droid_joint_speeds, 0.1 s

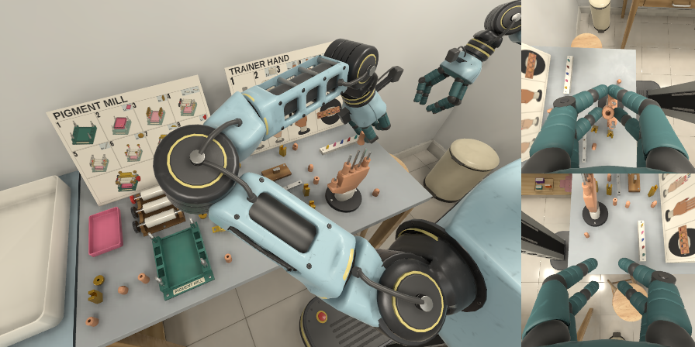R joints 88 79 -71 115 -60 87 -140, 403 -242 237, 1 50 -87, 100 -2 0, 26, tips 18 -21 131, 19 21 131, -19 21 131, -19 -21 131. L joints 118 42 -96 119 -58 61 -105, 367 -4 268, 0 -52 -86, -100 -1 0, 0, tips 19 6 130, 19 -7 130, -19 -15 132, -19 15 132. Torso joints 668. Base. Camera 60 401 676, 57 -23 -79, -41 -91 -3

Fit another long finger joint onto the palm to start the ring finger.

[0.01, 0.00, 0.01, -0.01, 0.01, 0.01, 0.00, 0.76, 0.000, 0.000, 0.000, 0.000, 0.000, 0.000, 0.000, 0.000, 0.000, 0.000, 0.000, 0.000, 0.02, -0.02, -0.07, 0.06, -0.02, -0.08, 0.01, 1.00, 0.000, 0.000, 0.000, 0.000, 0.000, 0.000, 0.000, 0.000, 0.000, 0.000, 0.000, 0.000, -0.005, 0.000, 0.000, 0.00]
